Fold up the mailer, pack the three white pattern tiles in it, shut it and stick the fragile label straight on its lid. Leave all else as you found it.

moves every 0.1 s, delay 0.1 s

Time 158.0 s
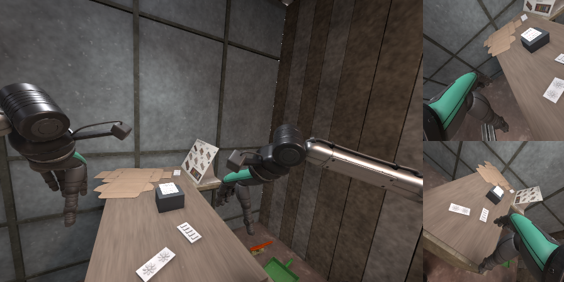C510 R516560337500600499447501585096t515488623i521606624m504606625r487607622l472604602e608535293 L429554328500600500553500415096t515512623i521394624m504394625r487393622l472396602e398537241 E468503

hold
E505510
E516535
E531568
E544596
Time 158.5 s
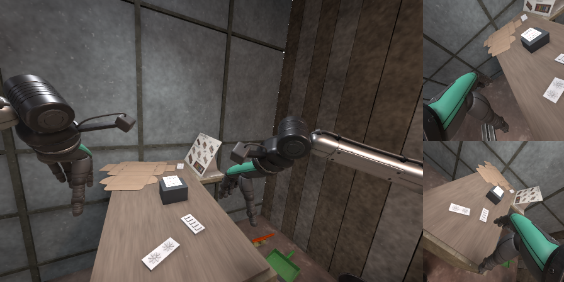C514 R519559336500600499449501586096t515488623i521606624m504606625r487607622l472604602e610533289 L432552330500600500550500413096t515512623i521394624m504394625r487393622l472396602e398535244 E470507

E549607
E545596
E531567
hold
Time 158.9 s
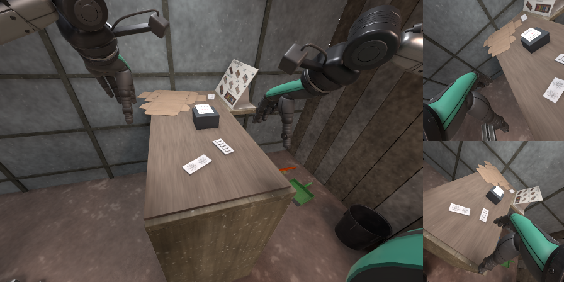C538 R539549331500600499467501594096t515488623i521606624m504606625r487607622l472604602e619523268 L453542342500600500532500405096t515512623i521394624m504394625r487393622l472396602e403525264 E481531

hold
hold
hold
hold
hold
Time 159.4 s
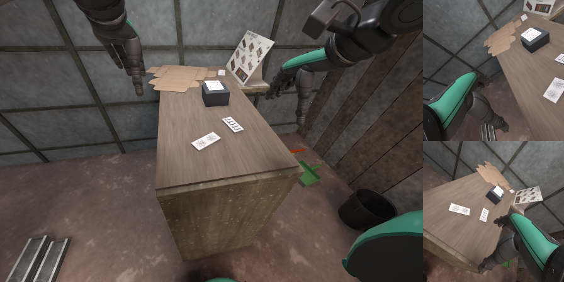C543 R543547330500600499470501596096t515488623i521606624m504606625r487607622l472604602e620521264 L457540344500600500529500404096t515512623i521394624m504394625r487393622l472396602e404524268 E483536

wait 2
Ri501500500m501500500r500484501l500495502
Ri502500500r500456492l502471507
Ri502500500m502500500r502439465l506443491
Rr503454448l507443463
Rl504469455
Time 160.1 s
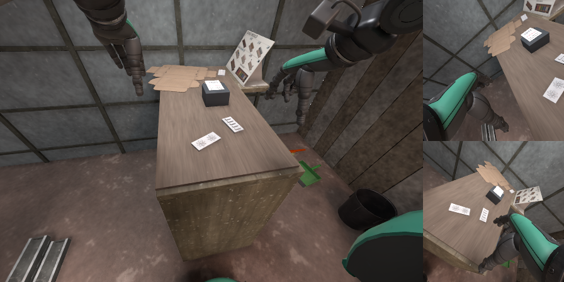C543 R543547330500600499470501596096t515488623i523605624m505606625r488559610l474570608e620521264 L457540344500600500529500404096t515512623i521394624m504394625r487393622l472396602e404524268 E483536

Rr501497482l500493469
Rl500500490
Rr500501496l501501495
Rr500501496
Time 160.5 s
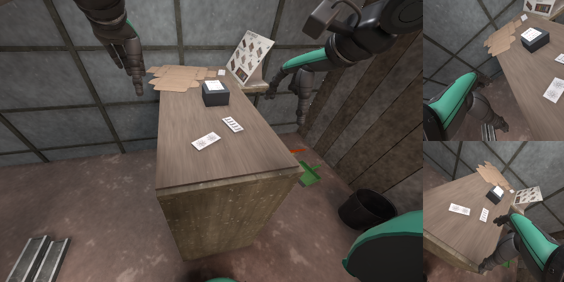C543 R543547330500600499470501596096t515488623i523606624m506606625r490539570l478538562e620521264 L457540344500600500529500404096t515512623i521394624m504394625r487393622l472396602e404524268 E483536

Rl500500498 Li501500500r500516501l500505502
Rl500500499 Li502500500m501500500r500544493l502529507
Rl500500501 Li502500500m502500500r502561465l506557491
Rl501500500 Lr503546448l507557463
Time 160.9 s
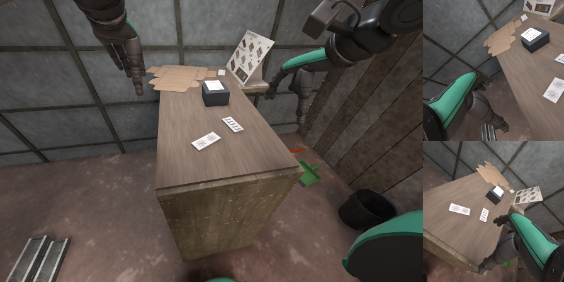C543 R543547330500600499470501596096t515488623i523606624m506606625r490540566l479539559e620521264 L457540344500600500529500404096t515512623i522395624m504394625r487415622l472406607e404524268 E483536

Lr502518459l505531453
Lr501503483l501506470
Ll500499489
Lr500500498l500499497
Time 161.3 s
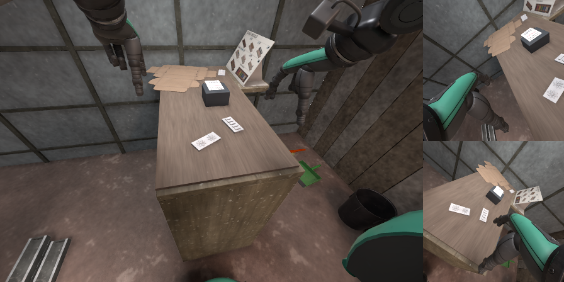C543 R543547330500600499470501596096t515488623i523606624m506606625r490540566l479539559e620521264 L457540344500600500529500404096t515512623i523394624m506394625r490460571l479461563e404524268 E483536

R501499501 Lr500500495l500500498
R503499504500499500500 Lr500500498
R507498509499498501500 Lr500500498
R512498514498496502500
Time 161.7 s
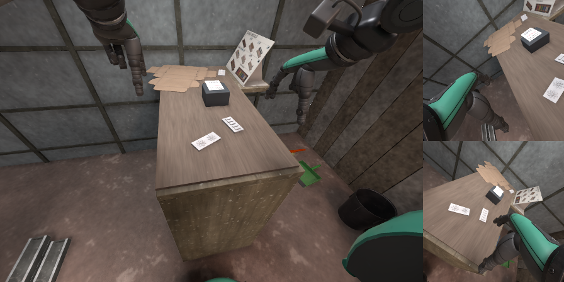C543 R543547331500600499470501595096t515488623i523606624m506606625r490540566l479539559e620522264 L457541344500600500529500404096t515512623i523394624m506394625r490460567l479461560e404524268 E483536

R516499519497494502500e500520509
R519501524497492503500e499524512
R521505528496490503500e497527513
R521510530496487503500e494528519
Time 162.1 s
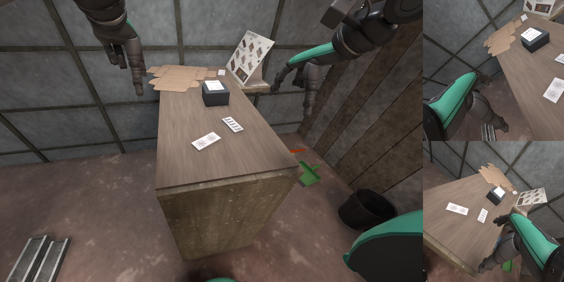C543 R549547339497600495462503593096t515488623i523606624m506606625r490540566l479539559e620529267 L457540344500600500529500404096t515512623i523394624m506394625r490460567l479461560e404524268 E483536

R519517532496484503500e491529521
R515523533496480504500e486528526
R509528533497477504500e482528528
R500532533498474503500e477523532 L500499500
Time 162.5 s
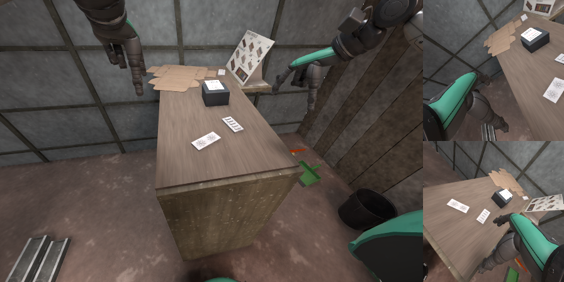C543 R557553351493599487442506581096t515488623i523606624m506606625r490540566l479539559e617541276 L457540344500600500529500404096t515512623i523394624m506394625r490460567l479461560e404524268 E483536

R492535531500472503500e472520535
R484535529501470503500e468516535
R478534527503469503500e465511534
R473530524505468503500e463504533
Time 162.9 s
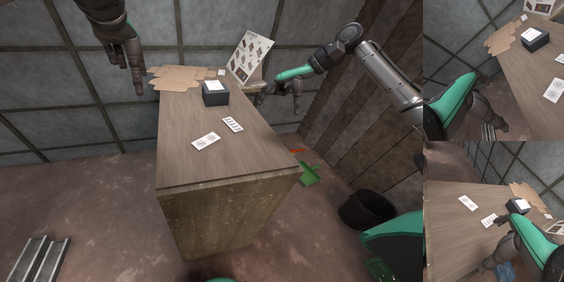C543 R554567364493598483414503551096t515488623i523606624m506606625r490540566l479539559e605550290 L457540344500600500529500404096t515512623i523394624m506394625r490460567l479461560e404524268 E483536

R469526521506468502500e461499531
R468521518507470502500e461495528
R470516515508472502500e463492524
R473510513509474501500e465489520
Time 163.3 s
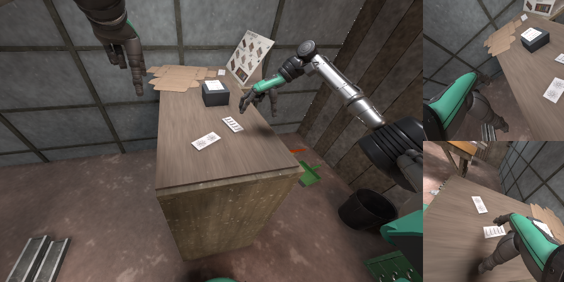C543 R542578374496599487400497508096t515488623i523606624m506606625r490540566l479539559e589551303 L457541344500600500529500404096t515512623i523394624m506394625r490460567l479461560e404524268 E483536

R476506511509477501500e468488516
R479502509508480501500e471488513
R483500507507483500500e475488509
R487498505506487500500e481490507
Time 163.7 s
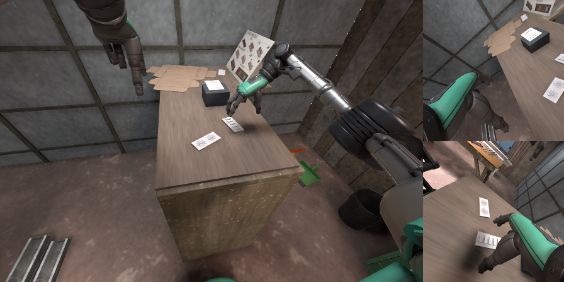C543 R531581379497600498403496474096t515488623i523606624m506606625r490540566l479539559e575546311 L457540344500600500529500404096t515512623i523394624m506394625r490460567l479461560e404523268 E483536

R491497504504491500500e486492503
R495499502502495500500e491496501
R498499501501498500500
R500499500
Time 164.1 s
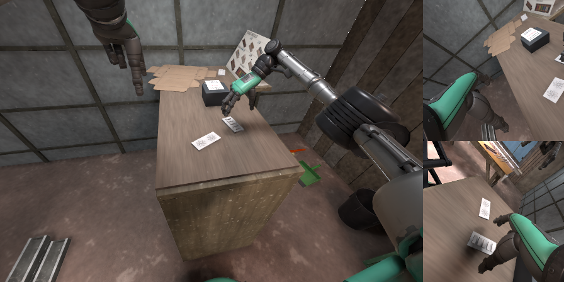C543 R527580381497600504408498460096t515488623i523606624m506606625r490540566l479539559e569542313 L457540344500600500529500404096t515512623i523394624m506394625r490460567l479461560e404524268 E483536

hold
hold
Rt500502500i500495501m500498500 L505504501500499500500t500498500i500505501m500502500
Rt500507501i500490501m500493500 L511510503500497500500t500493501i500510501m500507500
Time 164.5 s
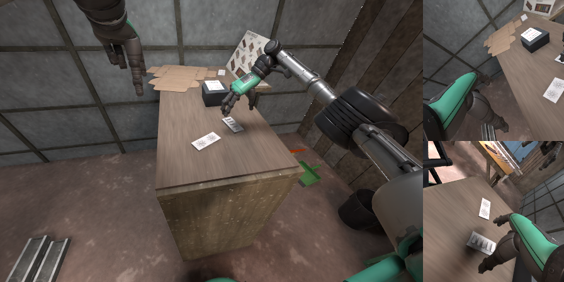C543 R527580381496600504408498460096t515488623i523605624m506606625r490540566l479539559e568542313 L457541344500600500529500404096t515512623i523395624m506394625r490460567l479461560e404524268 E483536

Rt500512501i500486501m500488500 L521519506500494500500t500488501i501514501m500512500
Rt500513501i501495500m500488500 L528526509501492500500t500487501i501505500m500512500
Rt500504500i501496500m500495500 L534532511501491501500t500496500i500504500m500505500
Rt500503500i500498500m500496500 L536534511501490501500t500497500i500502500m500504500
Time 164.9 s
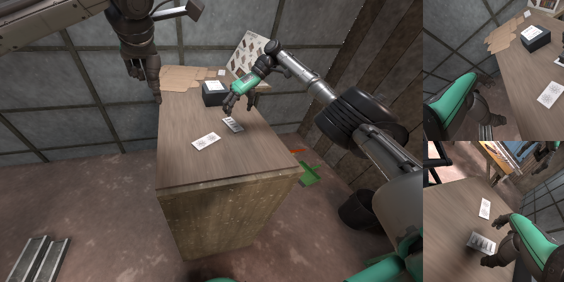C543 R527580381496600504408498460077t515501625i524593626m506593625r490540566l479539559e568542313 L466549347500600500537500407077t515499625i524407626m506407625r490460567l479461560e410526272 E483536

Rt500503500 L537535511500489500500t500497500r500500499l500500499
Rt500510501i500496500m500494500r500500498l500501498 L537535511501489500500t500491501i500505500m500506500r500500497l500500498e538509515
Rt500502500i500499500m500499500r499500500l499500500 L538535511501490500500t500498500i500501500m500501500r500500499l501500500e541509513
Rt500498500r500500501l500500501 L538535511501490500500t500502500i500499500r500500501l500500501e542506510
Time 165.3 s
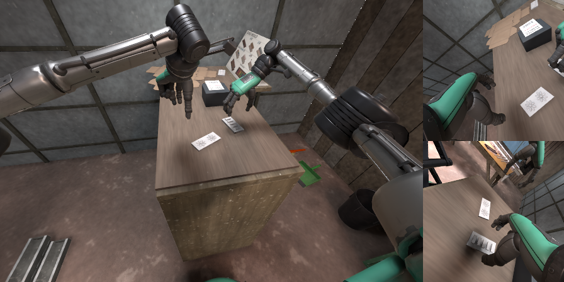C543 R527580381497600504408498460067t515507625i524589626m506589625r490540565l479539558e568542313 L482564352499600501551501414067t515494625i524412626m506411625r490460565l478461559e424530279 E483536

Rr500500501 L535533511501490500500l500500501e544503508
Ri500501500 L531529510501491500500e542504505
L523521507501494500500
L515514504501496500500
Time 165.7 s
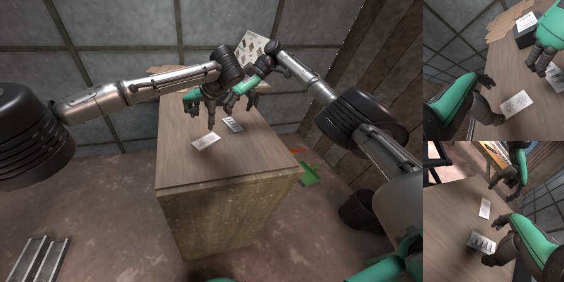C543 R527580381496600504408498460071t515503625i524590626m506590625r490540566l479539560e568542313 L496578356499600501562501422072t515497625i524410626m506410625r490460566l479461560e442532283 E483536

L507506502
hold
L500500500500500500500
hold
hold
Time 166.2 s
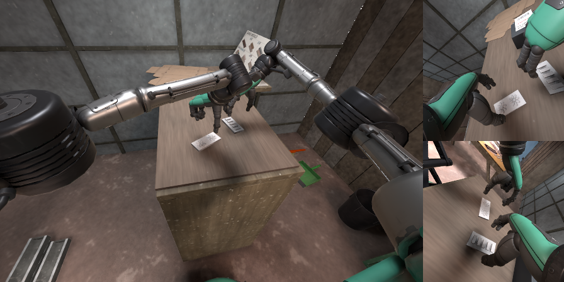C543 R527580381496600504408498460071t515503625i524590626m506590625r490540566l479539560e568542313 L499580357499600501564502423072t515497625i524410626m506410625r490460566l478461560e449534283 E483536

hold
R495510501500499500500 L500510501
R490522502500498500500 L501522502
R489533502500498500500 L501533502
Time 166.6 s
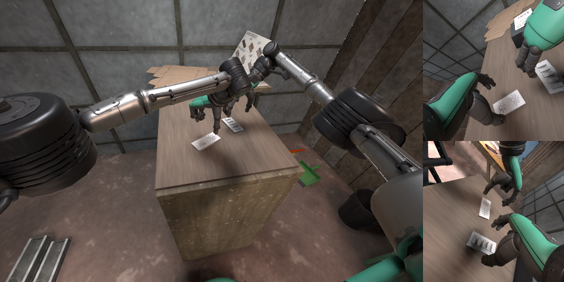C543 R525583382496600504409498459072t515503625i524590626m506590625r490540566l479539560e567543313 L499583358499600501564502423072t515497625i524410626m506410625r490460566l478461560e449535283 E483536

R492535503 L500536502500499500500
R496531501500499500500 L500532501
R499523500 L501523500
R501516499 L500515499
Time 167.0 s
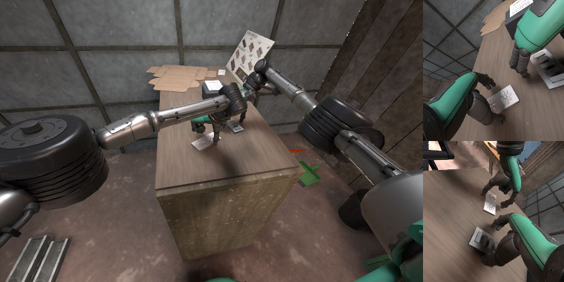C543 R523596382496600503409498458072t515503625i524590626m506590625r490540566l479539560e561547313 L499596358499600501565502424072t515497625i524410626m506410625r490460566l478461560e450542282 E483536

R500510499 L500510499
R501509500t500501500 L500506501
R501509501500500500500
Rt501502500
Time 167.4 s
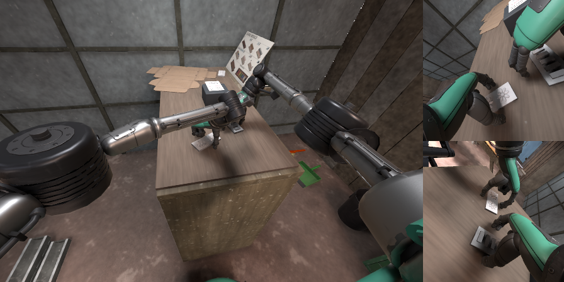C543 R522598383496600504410498457073t514502624i523590626m506590625r490540566l479539560e560548315 L499600359499600501565502424072t515497625i524410626m506410625r490460566l479461560e451544283 E483536

Rt501503500 Lt500499500
Rt501504500i500498500m500497500 Lt501498500i500502500m500503500
R501508501t501509500i500492500m500492500 L500503501t501493500i500507500m500508500
Rt501514500i500488500m500488500 Lt501488500i500511500m500512500
R502507501i500487500m500488500 Li500511500m501512500
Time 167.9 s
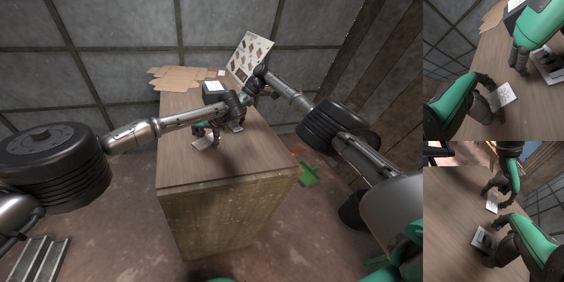C543 R522598383496600505410498457071t514502624i523590625m506587625r490540566l479539560e561548314 L499600359500600501565501424069t514497624i524412626m506413625r490460566l478461560e451544283 E483536

R502506501t501514501i500488500m500488500 L499502502t501488500i500511500m501512500
Rt501513500i500488500m500490500 Lt500488500i500511500m500511500
R501505501t501512500i500488500m500495500 L499502502t500488500i500506500m500505500
R500505501t501506500i500489500m500499500 Lt500499500i500501500m500501500
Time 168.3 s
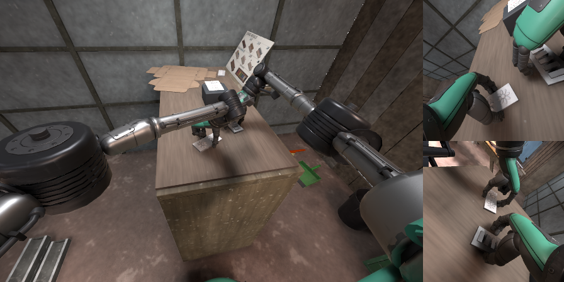C543 R523598383496600505409498458050t514511624i524579625m506572625r490540566l479539560e561548314 L499599359500600501565501424047t515489624i524427626m507428626r490460566l478461560e451544283 E483536

Ri500498500m500496499r500500499l500500499 Lt501493500i499503499m500503499r500500499l500500499
R501504501t501511499i499499499m500491497r500500497l500500497 Lt501486498i499506498m499507497r500500497l501500497
Rt501517498i499497499m500489496 Lt501481498i499508498m499508497
R501503501t501516498r500500497l501500497 L500501501r500500497l501499497
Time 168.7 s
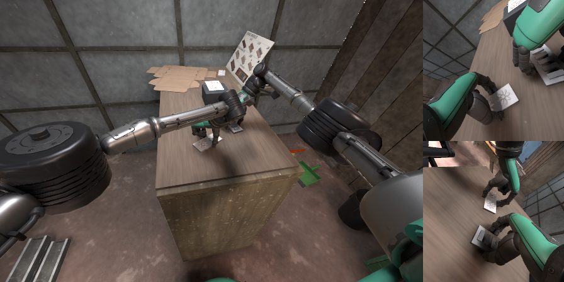C543 R523598383496600504410498457045t515513625i524575625m506571626r490540565l479539558e561548314 L499599358499600501565501424045t515489625i523429625m506429625r490460565l479461559e451544283 E483536

R500502501t501518497i500493499m500487496r500500497 Lt502480498i499508499m500508498r500500497l501499497
Ri500493499m500486496r500500497l501501498 Lt502480497r500500497
Ri500494499r500500497l500501498 Lr500500497l500500498
Rt500518497r500500497l500500498 Lr500500497l500500498
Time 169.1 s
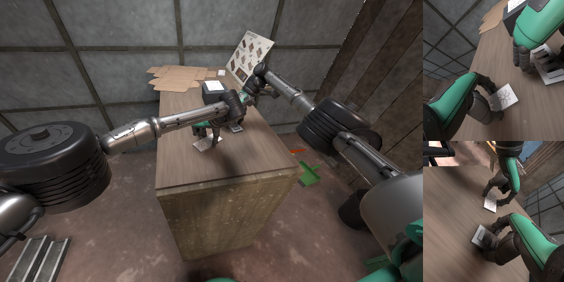C543 R523598383496600505410499457041t515514624i523571625m507571625r490540561l479539555e561548314 L499599358499600501565501424043t514488624i523430625m506430625r490460561l479460555e451544283 E483536

Ri499496499l500500498
R500501500r500501498l500501498 Li500509498r500499498l500499498
R500499500 L500498501
R500494500 L500493500e499493501
R500484500r499501499l500501499 L500483500500500500500t501481497i499509498m500509497r499499499l500499499e498488501
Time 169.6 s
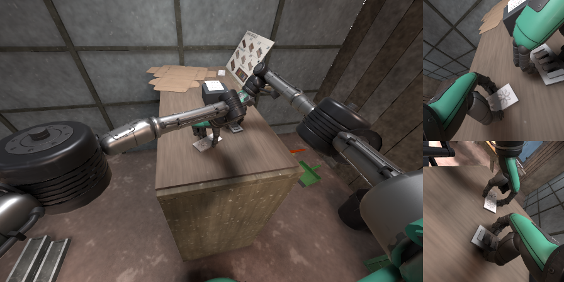C543 R523598383496600504410499457041t515514624i523571625m507571626r490541558l479541552e561548314 L499599358499600501565501424043t515488624i524429626m506429625r491460558l479459552e451544283 E483536

R499473499 L499473499
R498467497500502500500 L493466499
R495467495500506500500t499518497r500501499 L483467499500501500500r500499499
R491474492500511500500e528500494 L468474501500502500500
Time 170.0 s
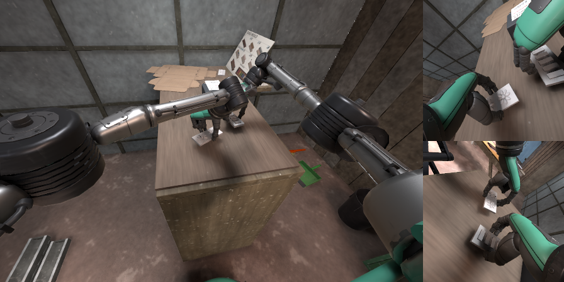C543 R522588382496600504409499458041t515514624i523571625m507571626r490541557l478542551e564545314 L498590358499600501565501424043t515488624i524429626m507429625r490459557l478458551e449539283 E483536

R487483488499514501500e533504491 L456482502500503500500
R484489485499517501500 L448487503500503500500
R482491484499519501500 L445489502499503500500e453494490
R482490483499519501500 L443489502499504500500e454493487
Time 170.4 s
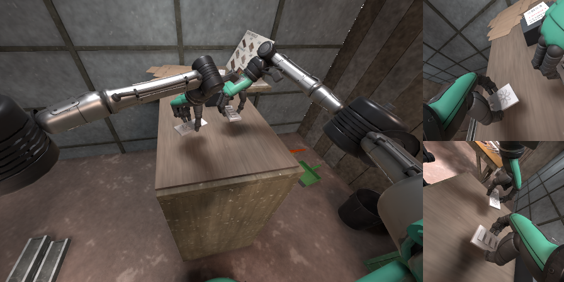C543 R518580377497600504403498476041t515514624i523571625m507571626r490542556l478542551e576546310 L482581359499600501562502421043t515488624i524429626m507429625r490458556l478458551e433535282 E483536

R483490482499519501500 L443489502500504500500e456494485
R483491483499519501500 L444490503500503500500e461497484
R482492483499520501500 L444489503500503500500e464497482
R483491483499519501500 L444489503500503500500e467497481
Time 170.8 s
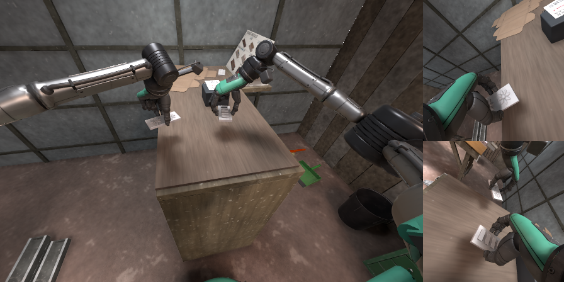C543 R511576370498600504400498504041t515514624i523571625m507571626r490542556l478542551e585548306 L458577360499600501558501418043t515488624i524429626m507429625r490458556l478458551e415533276 E483536

R483491483499519501500 L444489502500503500500e470498481
R483491483499519501500 L444489502500503500500e473498481
R482491483499519500500 L445489503500503500500e476498481
R482491483499519500500 L447490503500503500500e480499483
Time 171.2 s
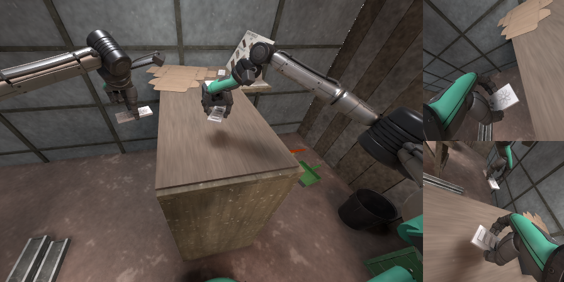C543 R503573363498600503405497531041t515514624i523571625m507571626r490542556l478542551e590547304 L435572361499600501554501416043t515488624i524429626m507429625r490458556l478458551e402532268 E483536

R482491483499519501500 L451491502500503501500e483499484
R483491482498519501500 L462493501501502501500
R483491482498519501500 L475495501501502500500
R484491484499519501500 L488498501
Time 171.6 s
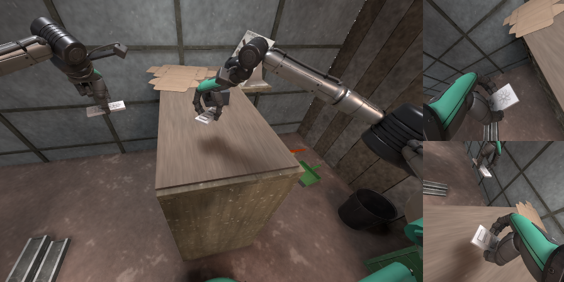C543 R496570356499600502417498556041t515514624i523571625m507571626r490542556l478542551e590545304 L415569362499600501550502414043t515488624i524429626m507429625r490458556l478458551e395531262 E483536

R485493486499517500500
R488494489499513500500
R492495492500508500500
R497498496500504500500
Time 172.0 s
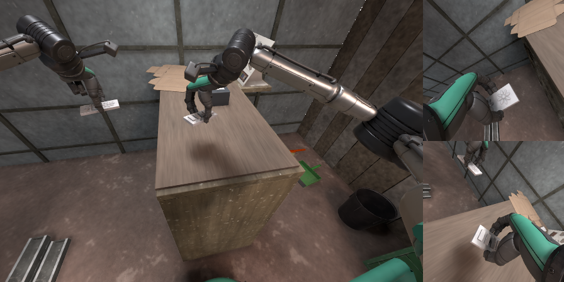C543 R490567350499600501433498574041t515514624i523571625m507571626r490542556l478542551e586543306 L412568363499600502549502413043t515488624i524429626m507429625r490458556l478458551e394532261 E483536

R499499498t499518497i501496499r500501499
hold
hold
hold
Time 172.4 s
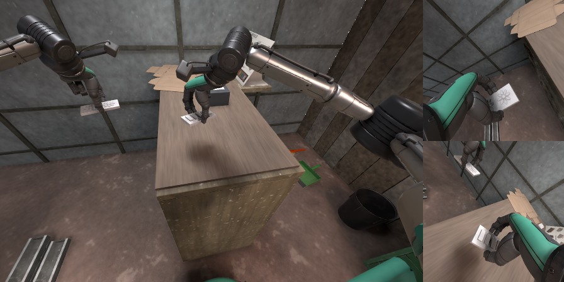C543 R489566349499600502436498577041t514514624i524571624m507571626r490543556l478542551e585543307 L412568363499600502549502413043t515488624i524429626m507429625r490458556l478458551e394532261 E483536

E508498
E531494
E561489
E582486
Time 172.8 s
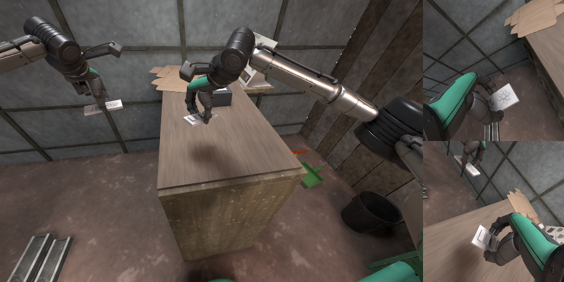C543 R493567349499600502438498578041t514514624i524571624m507571626r490543556l478542551e588543304 L416568365499600502547502412043t515488624i524429626m507429625r490458556l478458551e395532264 E485535

E582486
E560490
R500500499500501500500
hold
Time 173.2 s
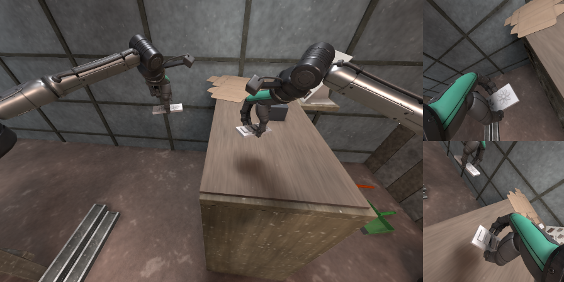C540 R531568345499600502465498594041t514514624i524571624m507571626r490543556l478542551e607544272 L463569384500600502517502401043t515488624i524429626m507429625r490458556l478458551e411533294 E503532

Lt502481498r500499500
Rt501518497i499497500m499485495
hold
hold
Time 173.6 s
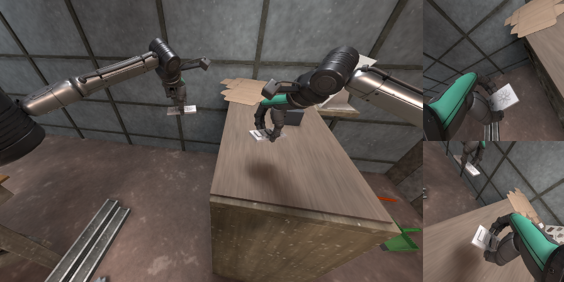C539 R537568343500600502471498596041t514514624i524571625m507571626r490543556l478542551e609544267 L471570385500600502512502401043t515488624i524429626m507429625r490457556l478458551e415533298 E506532

R500499500
B500502496
B500506488
B501512478
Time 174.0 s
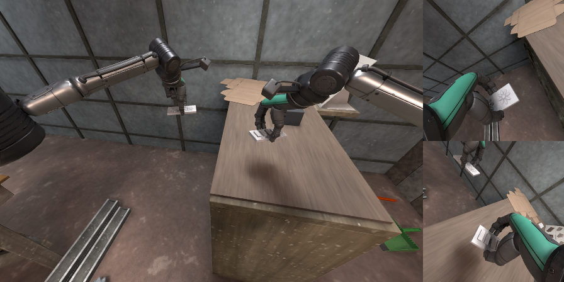C539 R537568343500600502471498596041t515514624i524571625m507571626r490543556l478542551e609544267 L471570385500600502512502401043t515488624i524429626m507430625r490457556l478458551e414533298 E506532

B502517468
B503522458
B503527449
B504531441
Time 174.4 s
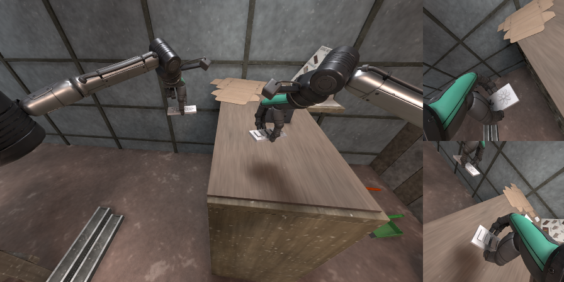C539 R537568343500600502471498596041t515514624i524571625m507571626r490543556l478542551e609544267 L471569385500600502512502401043t515488624i524429626m507430625r490457556l478458551e415533298 E506532

B504534433
B505537427
B506540423
B506542420
